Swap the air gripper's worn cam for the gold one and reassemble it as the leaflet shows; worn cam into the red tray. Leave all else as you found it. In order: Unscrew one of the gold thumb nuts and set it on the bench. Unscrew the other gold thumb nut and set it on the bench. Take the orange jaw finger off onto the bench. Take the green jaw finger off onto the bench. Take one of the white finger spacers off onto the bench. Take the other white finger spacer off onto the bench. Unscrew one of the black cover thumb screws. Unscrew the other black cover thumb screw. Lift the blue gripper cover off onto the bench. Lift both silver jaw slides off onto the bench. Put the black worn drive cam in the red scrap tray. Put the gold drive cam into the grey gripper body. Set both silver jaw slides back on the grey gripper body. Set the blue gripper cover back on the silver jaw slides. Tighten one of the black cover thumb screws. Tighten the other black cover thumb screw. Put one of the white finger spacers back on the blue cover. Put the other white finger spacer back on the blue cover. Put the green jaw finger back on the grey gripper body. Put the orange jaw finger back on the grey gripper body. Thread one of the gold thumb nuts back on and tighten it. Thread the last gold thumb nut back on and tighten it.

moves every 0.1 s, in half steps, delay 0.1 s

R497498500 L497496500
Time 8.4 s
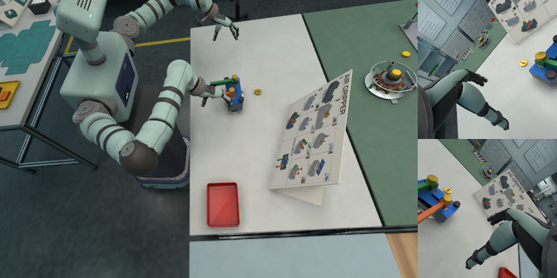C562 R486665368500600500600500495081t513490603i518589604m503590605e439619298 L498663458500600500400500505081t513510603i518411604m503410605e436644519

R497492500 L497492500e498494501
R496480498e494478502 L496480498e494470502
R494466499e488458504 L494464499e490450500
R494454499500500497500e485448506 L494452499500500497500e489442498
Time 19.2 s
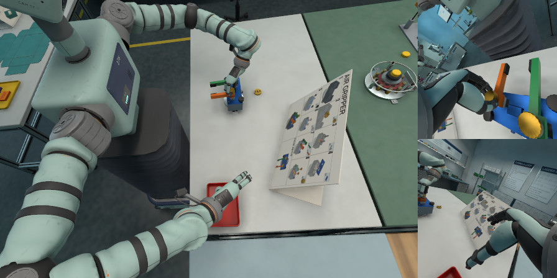C562 R497658290513585551587466535081t513490603i518589604m503590605e420585234 L501683400500600500561500579018t512475604i517444605m503445604e462636462

L497498500499468498500m501510496
L497498500499462498500i497521491
L497496500498460501500t506470486i491513494m501511496
L496496498498460501500t509470486m500513495
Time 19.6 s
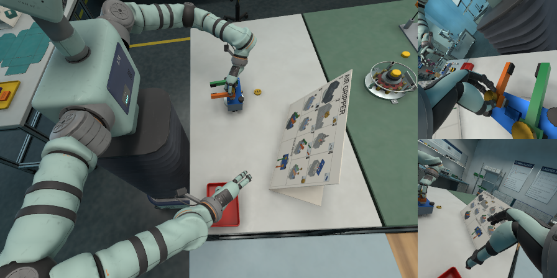C562 R497658291513585551587466535081t513490603i518589604m503590605e420585234 L501683401500600500541500591014t508474603i524452603m504443605e459637466

L499496496500460500500
L502498496500460500500
L505498497500460500500t511470486m501515494e477510516
L508496497500460500500t506471486i499512495m502518493
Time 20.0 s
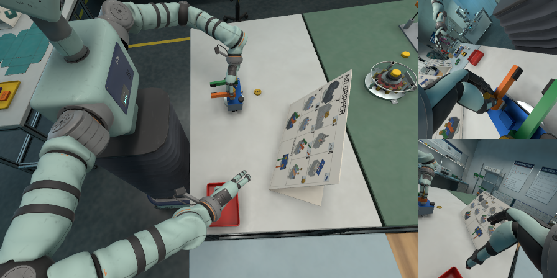C562 R496658291513585551587466535081t513490603i518589604m503590605e420585234 L500683401500600500513500599007t516468602i517454602m502443605e454638471

L512496499499460498500t498481490i500512495m501514496
L511498505500460497500t497486493i500512495
L509498509500462500500t495489495i498511496m500510497
L507498510500476500500t494494498i497507498m501509498
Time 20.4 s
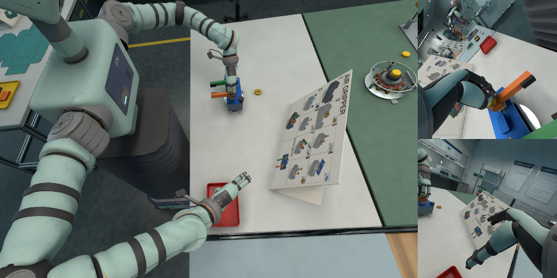C562 R496658290513585551587466535081t513490603i518589604m503590605e420585234 L500683399500600500483500599000t521461600i520454603m503446605e449639475

Lt493498500i498504499m501507498
L509500509t493501501i500502499m500506498
Lt493503502i500501500
Lt493504501i499500500m500505498
Lt493509502i500496501m500501499
Lt492517503i500489501m500495499
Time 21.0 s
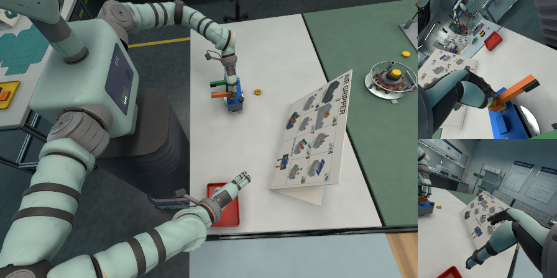C562 R496658290513585551587466535081t513490603i518589604m503590605e420585234 L500683399500600499476501597000t521462601i518453604m504446606e448639476

Lt492523503i500484501m500490499
Lt491523503m500490500
Lt491517500m500494500
Lt497506500
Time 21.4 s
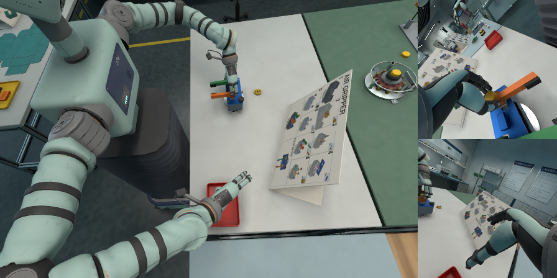C562 R497658290513585551587466535081t513490603i518589604m503590605e420585234 L501683400500600500476500597032t515482604i518438606m504437605e448639476

Lt499500500
Lt501498500
Lt501498500
L497498502500506500500
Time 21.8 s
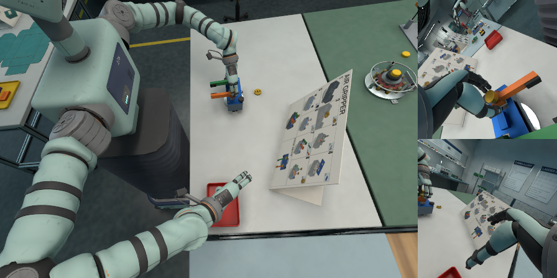C562 R497658290513585551587466535081t513490603i518589604m503590605e420585234 L501683400500600500476500597039t512487604i518436606m504435605e448639476

L500498503500534500500
L500498503500562500500
L500496500500576500500
L500496500500578500500
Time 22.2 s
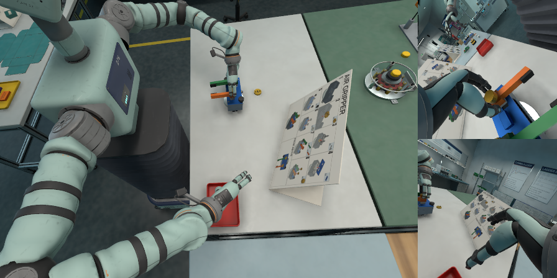C562 R497658290513585551587466535081t513490603i518589604m503590605e420585234 L501683400500600500501500600038t512486604i518436606m504435605e452639473

L497496500500578500500
L496496501500572500500
L498496501500544500500
hold
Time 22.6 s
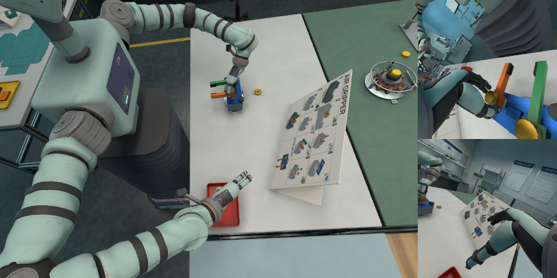C562 R497658290513585551587466535081t513490603i518589604m503590605e420585234 L501683400500600499557501582038t512486604i518436606m504435605e461636464

hold
hold
L497498502
Lt500497500i500503500m500503500
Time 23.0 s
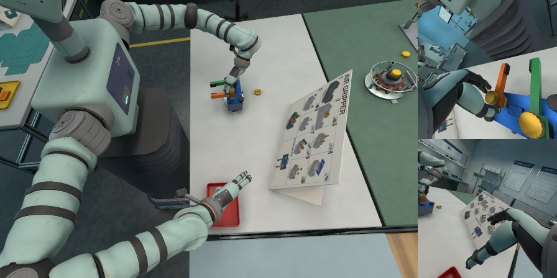C562 R497658290513585551587466535081t513490603i518589604m503590605e420585234 L501683400500600500562501579038t512486604i518436606m504435605e462636462

L497500502502500499500t500492500i500509500m500508500
Lt500488500i500512500m500512500
Li500506500m500507500
Lt500497500i500503500m500505500
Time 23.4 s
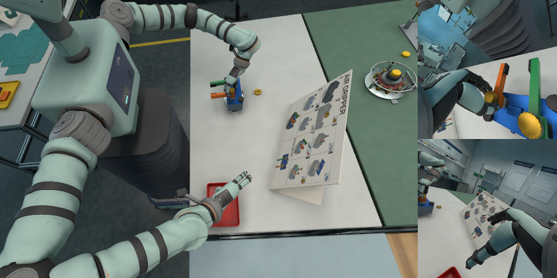C562 R497658290513585551587466535081t513490603i518589604m503590605e420585234 L501683400500600500562500579024t512479604i518443606m504442605e462636462

Lt501494498i500507498m500502499
L498498501500498500500t503479492i499517494m500507497
L498498501500484500500t505466484i499524489m500512494
L498496501499468498500t505464482i499525488m500512494
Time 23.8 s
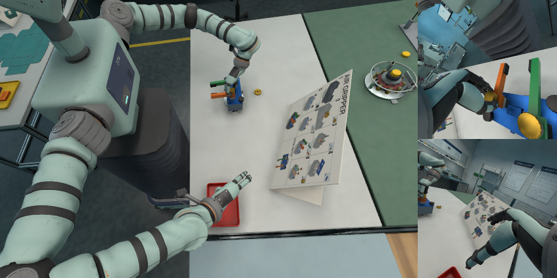C562 R497658290513585551587466535081t513490603i518589604m503590605e420585234 L501684400500600501560500580018t512477604i518446605m504445605e462636462

L498496501499462498500t504466484i499524489m500513495
L497494500498460501500t503473489i499518493m501511496
L499494498498460501500t505470487i499520492m501513495
L502494499499460498500t507469485i499519491
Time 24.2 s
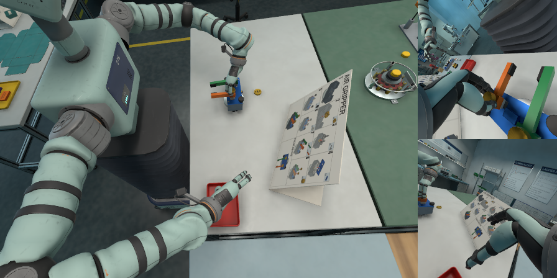C562 R497658291513585551587466535081t513490603i518589604m503590605e420585234 L501684400500600500534500594016t509476604i518449605m503445605e458638468

L502494499499460498500t509471488i500518492m500513495
L504494499500460500500t510474490i502516493m500511495
L506494501500460500500t512476491i502514494
L506494501499458498500t512478493i500512496m500511496
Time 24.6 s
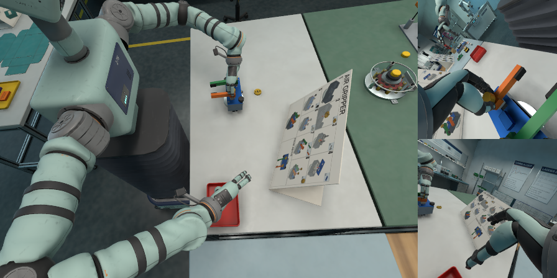C562 R496658290513585551587466535081t513490603i518589604m503590605e420585234 L501684400500600501506499600016t506476603i517450605m503444606e453638472

L503494500499458498500t513480493i499510496e479506515
L501494502499462498500
L504494502497476500500t513481494m501511496
Lt506482493i498510496m501512495
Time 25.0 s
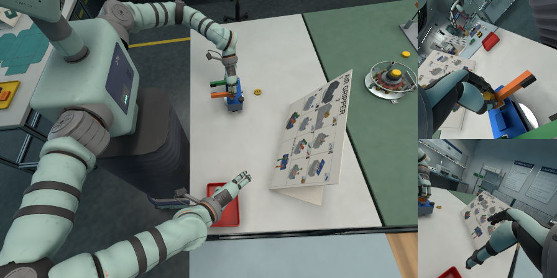C562 R496658290513585551587466535081t513490603i518589604m503590605e421585234 L500684400500600500478500598012t516472603i518451604m503444606e448639476

Lt499484494i498511495m501513494
L506494505502498499500t496488495m500509496
Lt495490496
Lt495491496i500509496m500508497
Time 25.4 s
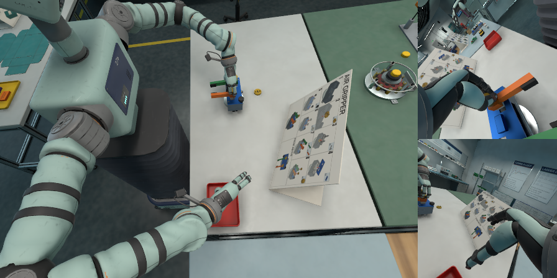C562 R496658290513585551587466535081t513490603i518589604m503590605e420585234 L500684399500600500476500597003t520465601i517454603m503445605e448640476

Lt495492497i500508497
Lt495499499i500502498m501504498
Lt494511502i500491501m501496499
Lt493520504i500484502m501491500
L507494507t492521503i500483502m500491500
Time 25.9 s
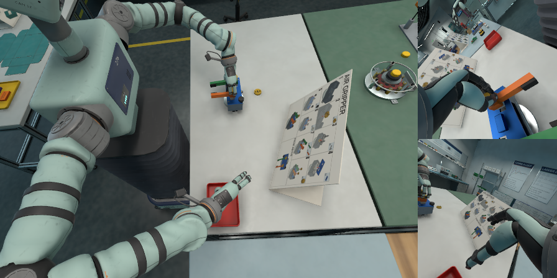C562 R496658290513585551587466535081t513490603i518589604m503590605e420585234 L500684399500600500476500597012t519469602i518448604m504442605e448639476

Lt493517501i500488500
Lt498507500i500496500m500498500
Lt500501500
Lt501498500i500501500
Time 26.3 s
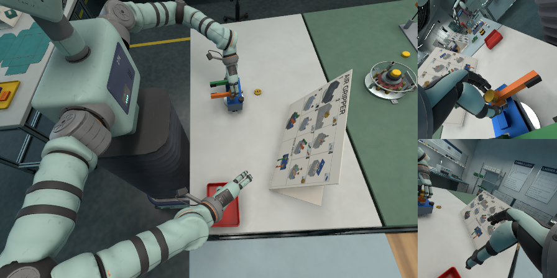C562 R497658291513585551587466535081t513490603i518589604m503590605e420585234 L502684400500600500476500597041t512488604i518434605m504435605e448639476

hold
L498498501500506500500
L498498501500534500500
L498498501500562500500
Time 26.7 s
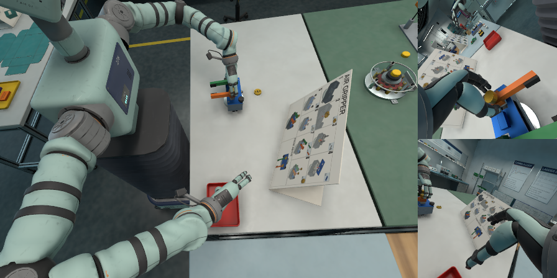C562 R497658290513585551587466535081t513490603i518589604m503590605e420585234 L501684400501600500481500598039t513486604i518435605m504435605e448639476

L500496500500576500500
L498496501500578500500
L498496501500578500500
L498496501500572500500
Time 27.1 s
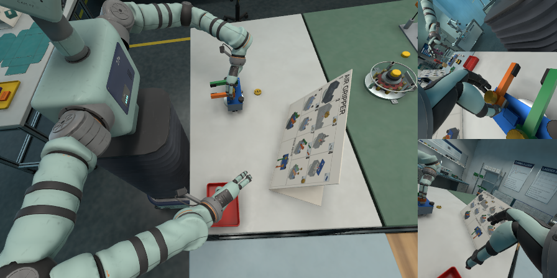C562 R497658290513585551587466535081t513490603i518589604m503590605e420585234 L501684400500600500538500592039t513486604i518435605m504435605e456638469

L497496500502544499500
L498496501502514499500
L497498502
hold
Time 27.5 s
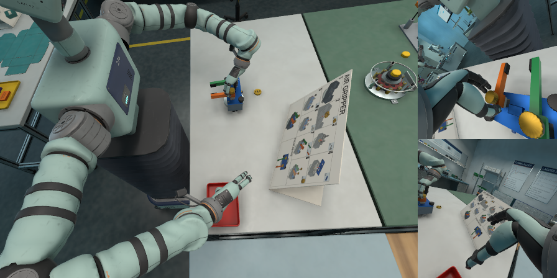C562 R497658290513585551587466535081t513490603i518589604m503590605e420585234 L502683400501600500562500579039t513486604i518435605m504435605e462636463

hold
hold
Lt500495500i500505500m500505500
Lt500489500i500511500m500511500
Lt500489500i500512500m500512500
